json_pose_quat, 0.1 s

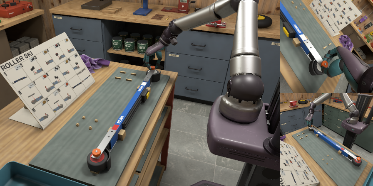R 486 -316 92, -1 0 -100, 91 41 -1, 19, tips 16 29 124, 24 63 125, 6 63 125, -10 41 57, -22 41 52. Base. Camera 176 784 676, 27 -79 -55, -94 -33 1
{"arm": {"position": [0.486, -0.316, 0.092], "rotation": [0.005, -0.543, -0.840, 0.002], "gripper": 0.019, "thumb": [0.016, 0.029, 0.124], "index": [0.024, 0.063, 0.125], "middle": [0.006, 0.063, 0.125], "ring": [-0.010, 0.041, 0.057], "little": [-0.022, 0.041, 0.052]}, "base": [0.000, 0.000, 0.000]}

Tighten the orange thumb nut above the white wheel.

{"arm": {"position": [0.486, -0.317, 0.091], "rotation": [0.003, -0.757, -0.654, 0.003], "gripper": 0.004, "thumb": [0.017, 0.041, 0.121], "index": [0.023, 0.057, 0.123], "middle": [0.006, 0.057, 0.122], "ring": [-0.010, 0.042, 0.056], "little": [-0.021, 0.041, 0.051]}}
